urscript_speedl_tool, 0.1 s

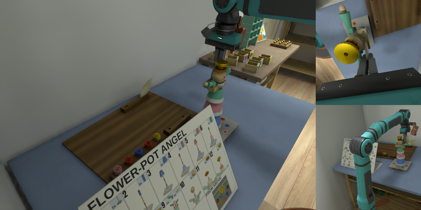R 226 316 700, 1 100 2, -72 0 69, 4. Base. Camera 586, 0 58 81, 100 -1 0

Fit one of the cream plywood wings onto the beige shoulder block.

speedl(in_tool([0.000, -0.002, 0.049, 0.00, 0.00, 0.00]), a=5)
rq_move(255)
set_base([0.000, 0.000, 0.00])
